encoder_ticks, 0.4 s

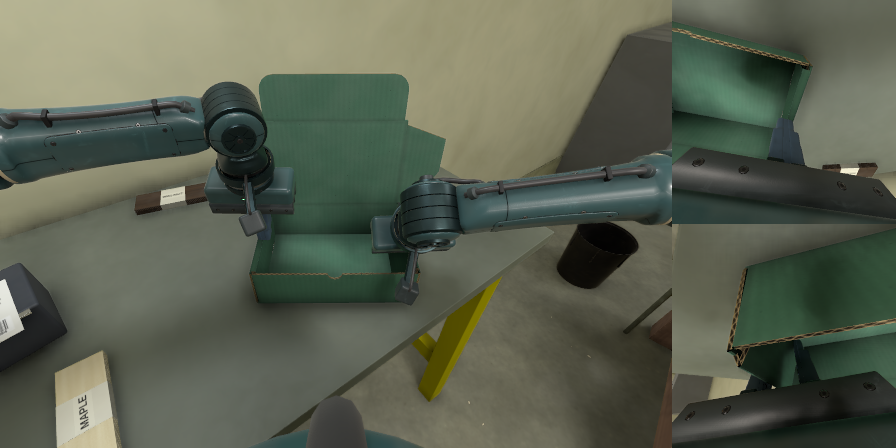R joints 95 33 -108 114 51 -73 90, 502 -110 41, 57 -3 -82, -1 100 -5, 27. L joints 94 33 -94 102 82 -85 70, 487 115 88, 21 2 -98, -1 100 2, 0. Torso joints 364. Base. Head 0 42. Camera 110 0 439, 75 0 -67, 0 -100 0
3124,2428,814,3348,2623,1212,3071,27,3122,2428,983,3213,2976,1080,2843,0,364,0,0,2048,2049,2524

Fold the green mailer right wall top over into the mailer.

3105,2449,806,3344,2613,1246,3061,9,3112,2428,976,3208,2971,1090,2840,0,362,0,0,2048,2049,2525
